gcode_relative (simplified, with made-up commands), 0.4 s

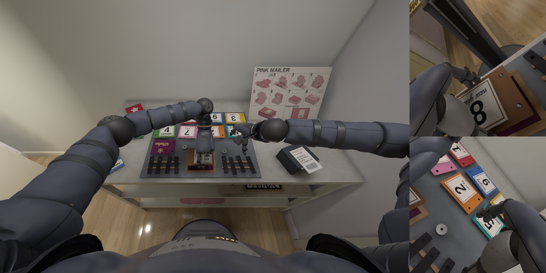R 479 -151 118, 1 1 -100, 94 35 1, 96, tips 15 -8 124, 23 102 125, 6 103 125, -10 40 67, -21 39 59. L 441 15 68, -2 0 -100, 100 0 -2, 86, tips 15 4 125, 24 -98 126, 6 -98 125, -10 -42 56, -22 -42 51. Base. Head 0 52. Camera 125 0 616, 61 0 -79, 0 -100 0

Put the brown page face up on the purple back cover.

T1 G91 G1 X0.0 Y0.0 Z0.0 A0.0 B0.0 C0.0 S95.1
T2 G91 G1 X-0.9 Y0.0 Z-4.0 A0.0 B0.0 C0.0 S71.6
T2 M100 (thumb) -1.0 1.1 -0.3
T2 M100 (index) 0.2 -1.5 -0.7
T2 M100 (ring) 0.5 -1.5 -0.5
